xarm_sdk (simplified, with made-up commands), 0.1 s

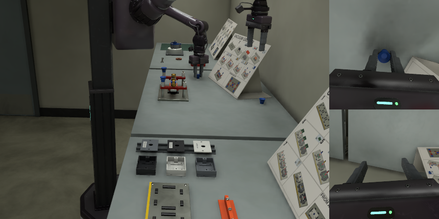R 493 -349 1155, 0 0 -100, -6 100 0, 79. L 478 266 870, 0 0 -100, 98 20 0, 27. Base. Camera -188 -1571 1390, 23 91 -36, 97 -24 2
right.set_servo_cartesian([493.4, -349.5, 1154.8, 179.9, 0.0, -176.3])
right.set_gripper_position(611)
left.set_servo_cartesian([478.5, 266.3, 869.7, 179.8, 0.3, 101.3])
left.set_gripper_position(207)
base.move(0.0, 0.0, 0.0)

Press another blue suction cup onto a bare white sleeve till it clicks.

right.set_servo_cartesian([493.5, -349.3, 1154.8, 179.8, 0.0, -176.3])
left.set_servo_cartesian([478.3, 266.2, 875.0, 179.8, 0.3, 101.3])
left.set_gripper_position(200)
base.move(0.0, -0.1, 0.0)
